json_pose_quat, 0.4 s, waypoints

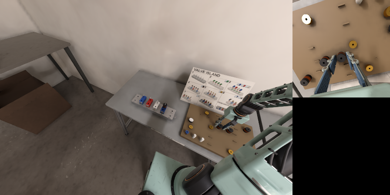R 474 -205 30, 0 0 -100, 9 100 0, 40. Base. Head 24 50. Camera -9 166 694, 59 26 -77, 40 -92 0
{"arm": {"position": [0.474, -0.205, 0.030], "rotation": [0.001, -0.045, -0.999, 0.000], "gripper": 0.040}, "base": [0.000, 0.000, 0.000], "head": [0.413, 0.874]}

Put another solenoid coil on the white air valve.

{"arm": {"position": [0.474, -0.205, 0.031], "rotation": [0.000, -0.045, -0.999, 0.001], "gripper": 0.021}}
